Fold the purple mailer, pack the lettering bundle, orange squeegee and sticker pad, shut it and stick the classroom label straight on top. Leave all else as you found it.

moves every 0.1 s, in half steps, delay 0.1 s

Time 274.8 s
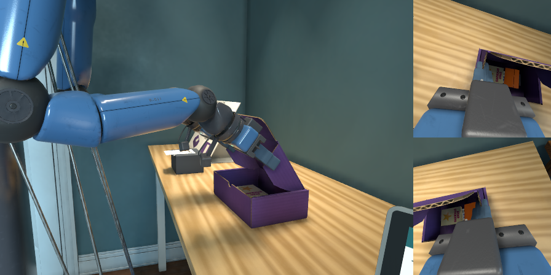C509 R539542409575560527532502405002e437504340 L520542459574561529538498407002e399506460

hold
hold
hold
hold
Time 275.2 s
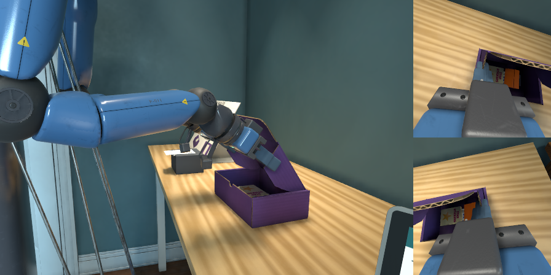C509 R540542409575560527533502406002e436504339 L521543459574560529538498407002e399506461

L500498500
hold
hold
R498500501500500500510
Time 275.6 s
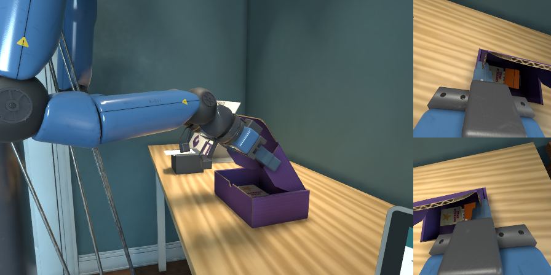C509 R540542409575560527533502406002e436504339 L521543459574560529538498407002e399506461

hold
hold
L500498500
R500500500
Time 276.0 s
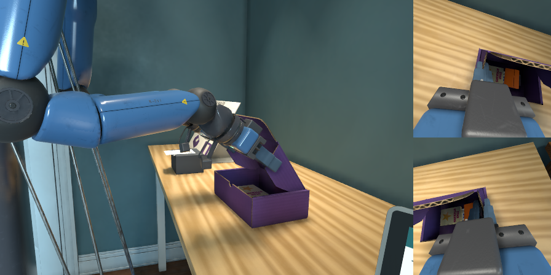C509 R539542409575560527533502406012e436504339 L521542459574561529538498407002e399506461

hold
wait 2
R492494496
R477480491
R474474478
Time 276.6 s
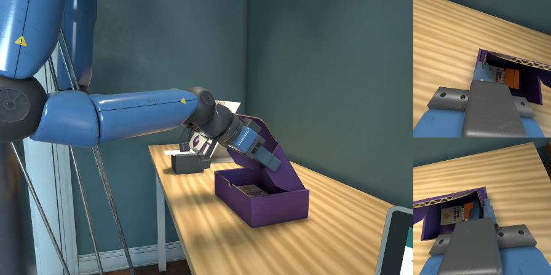C509 R538542409575560527533502406012e436503339 L521542459574561529538498407002e399506461

R486476457
R510486446499500506500
R535500442498500517500
R548510455497498528500 L493510514502492496500
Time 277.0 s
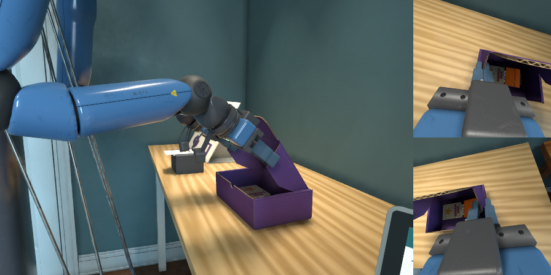C509 R537538401572563529535504406019e429501337 L521541456576560526534497406005e399506461

R553516477496498539500 L485520523508492488500
R556520490494500546500 L476526528512492483500
R557522494491500549500 L472534526512492483500
R561522496491502549500 L470544527512492483500
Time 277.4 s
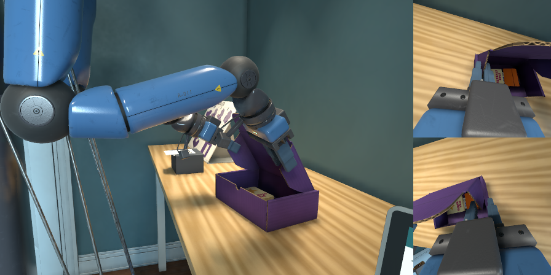C509 R544540402546581535541516410026e442506351 L521542455583548528533497406008e398505462

R566524498489502550500 L469554525510492484500
R567530502489502550500 L468566527511492488500
R570534512488502551500 L466574528514494491500
R507504499499502493500 L514508504500500503500
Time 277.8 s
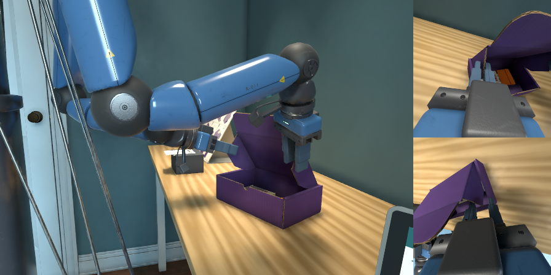C509 R551542407509593537541530414030e469505361 L520544453590529531534495406013e397505464

R494486484 L518486506
hold
hold
hold
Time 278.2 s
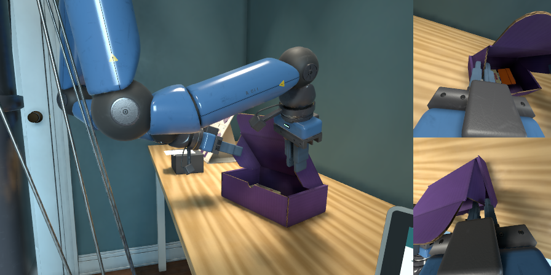C509 R550542407516591538543528414015e467507360 L523543454590532531535494407009e398505464

R508498494499504498521 L493502504503502500497
hold
R512500495
hold
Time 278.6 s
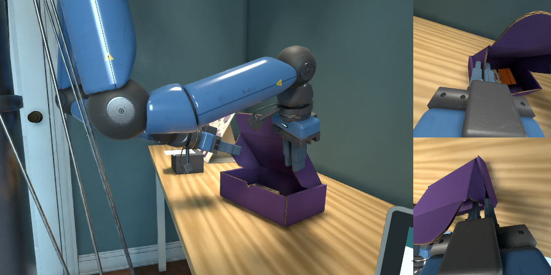C509 R550542407516591538543528414014e466506360 L523543453589532531535494407008e398505464

hold
hold
L497500500500502500500
L500500500500498503500
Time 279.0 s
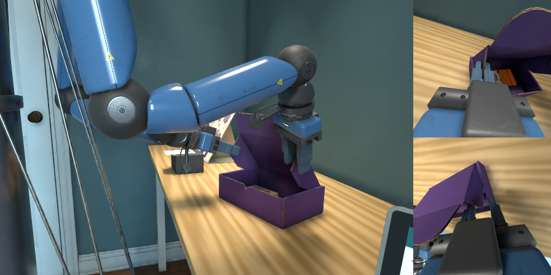C509 R551542406517591537542527413036e467506360 L522543454589532532535495407008e397505464

L500500500498494507500
L500500500495490509500
L500502500495488512500
R500500500501500492500 L502502499496486514500
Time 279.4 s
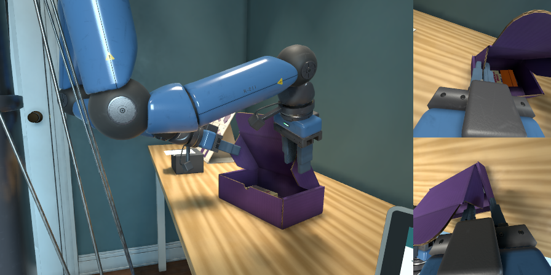C509 R551541406518591537542527413036e467506360 L522543454585538538542495410006e400505463

R500502500502500480500 L502502499494484515508
R501502502504498473500 L502502499491482515500
R504500502505496468500 L500502500491484515508
R505500503505496462500 L501500502493486514500
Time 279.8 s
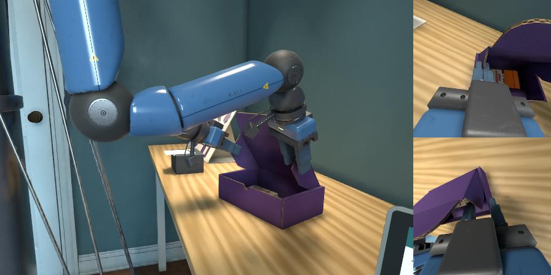C509 R551542406531587539547522414036e460507358 L522543454575548546554497416005e406506461

R508502506505498459500 L501500502496486511500
R510504510505498459500 L502500499498492507500
R512506511505496459500
R512506511506496464500 L501500502500500500508
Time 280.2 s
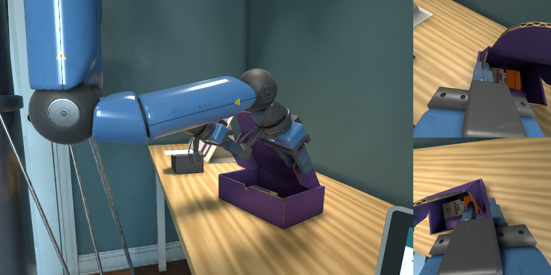C509 R553542408554572543554510416036e449507354 L522543454568554550560499420003e410507459

R512504511506496469500
R510504510504498473500
R509502508502500480500
R505502503501500489500
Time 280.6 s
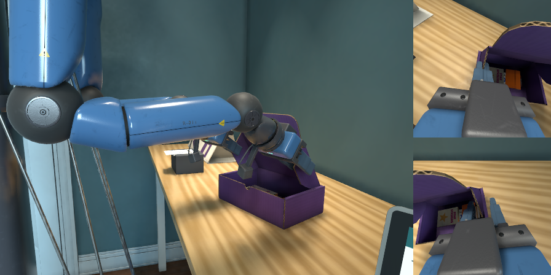C509 R556544410568557547557500417036e443506351 L522543454568554550560499420003e410507459

hold
hold
hold
R492496506498498510464 L500500500500498500490
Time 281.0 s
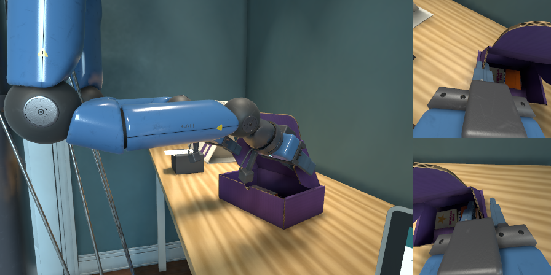C509 R556544410570554547557499418036e442506351 L522543454568554550560499420003e410507459

R486492511496496517500
R491494508
hold
hold
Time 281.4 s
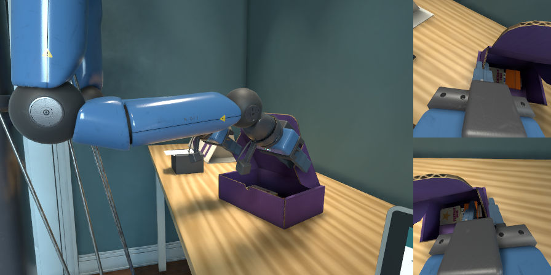C509 R554543412565560547558501419023e443506351 L522543454567554550560499420003e411507459

L501500502499500498500
hold
R498498501 L497502503500502497500
R490500498502506499500 L492506509503514495500
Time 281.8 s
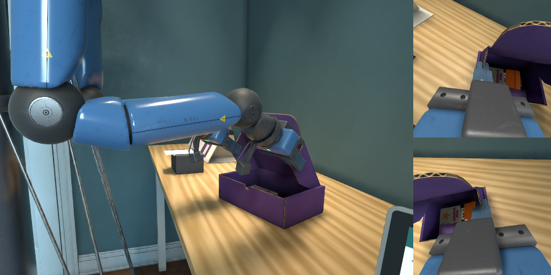C509 R554543412565560547558501419002e443506351 L522543454567554550560499420002e411507459

R479504494503510497500 L486512514507528489500
R471506493503514497500 L482510520504534489500
R470506491503516497500 L485508523499534493500
R475504492504518499500 L488506517500522497500
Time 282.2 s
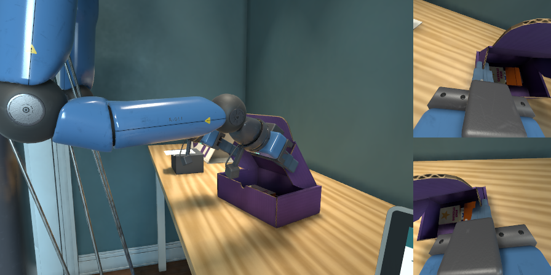C509 R549544411570557543553500415002e439505348 L520544457579549537543499410004e401506462

R477502491504518499500
R475502492504518499500
R474500493504518499500
R472500494503518500500
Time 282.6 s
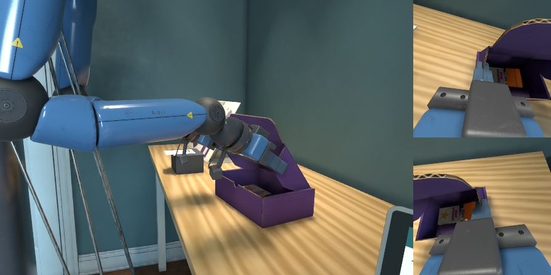C509 R543544410576555536542501409002e435504342 L520545458582547533537500407003e396505463

R476498496502514499500
R486498499502508499500
hold
L500502500498500501500
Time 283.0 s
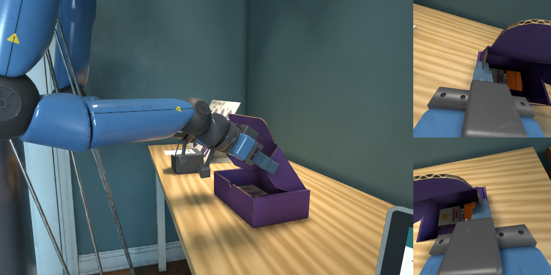C509 R538544409578555529534501406002e435503337 L519545458582547532537499407002e396505463

hold
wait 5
R502498499500500500514
hold
R500498500
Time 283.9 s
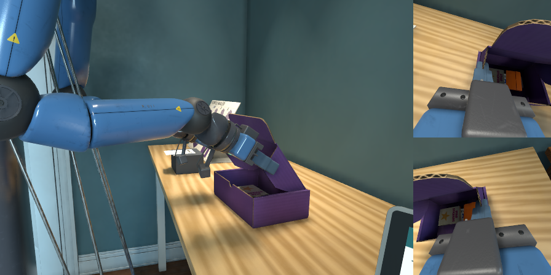C509 R539544409578555529535501406002e435503337 L519545458582547532537499407002e395505463

hold
R500500500
hold
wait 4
R497498500
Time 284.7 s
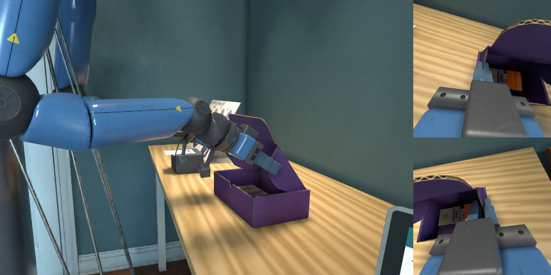C509 R539544409578555529534501406016e434503337 L519545458582547532537499407002e395505463

R493494498
R486490496
R477484491
R470478489
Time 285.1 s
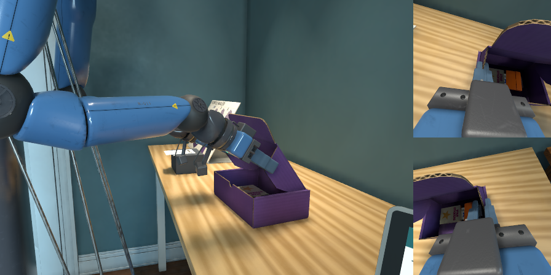C509 R536542408578555529534501406016e434502336 L519545458582547532537499407002e395505463

R467478488
R477482491
hold
hold
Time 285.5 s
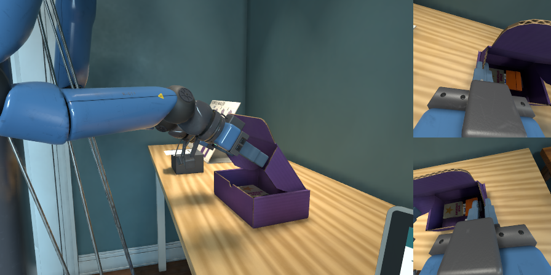C509 R530538406578555529534501406016e430500330 L519545458582547532537499407002e396505463

hold
hold
R498500501
hold
hold
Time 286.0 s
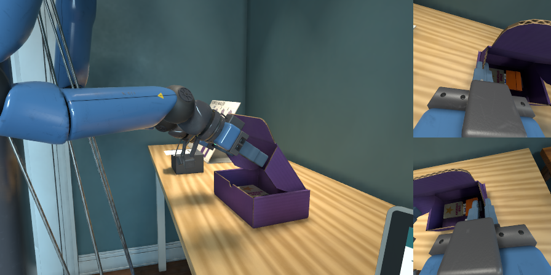C509 R530538406578555529534501406016e430500330 L519545458582547532537499407002e395505463

R500502500
hold
hold
R511498475500500500496
R523500453
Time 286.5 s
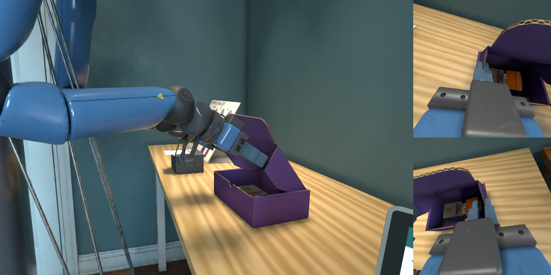C509 R530538406578555529534501406016e430500330 L519545458582547532537499407002e395505463

R535504445499500508500
R543506449500498518500
R548508476497496531500 L496510501502500493500
R547512510497492544500 L492518499506500482500
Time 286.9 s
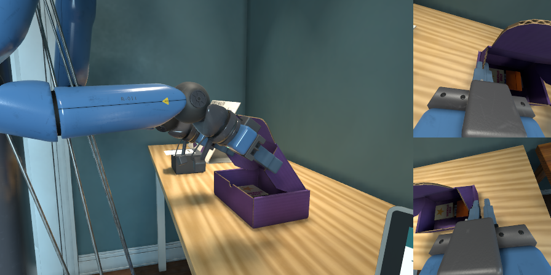C509 R537539394574560530535504406012e424500340 L519545458582547532537499407002e396505463

R547514526498490551500 L490524498507500476500
R547514526498490554500 L492528496508500475500
R546514524496490555500 L493526495508500475500
R543512524496490555500 L493524495508500478500
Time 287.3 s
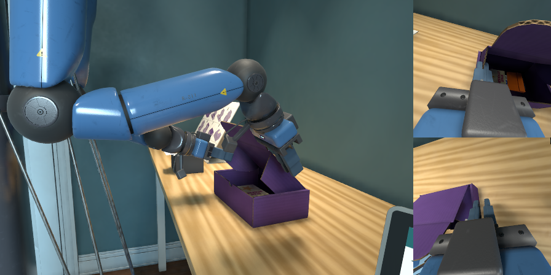C509 R548542398546582533538515409012e446507353 L517549458589530535537499407002e395504465

R540510527495490553500 L496516495504502486500
R537508532496490552500
R523508553495490548500
R507512577494488543500
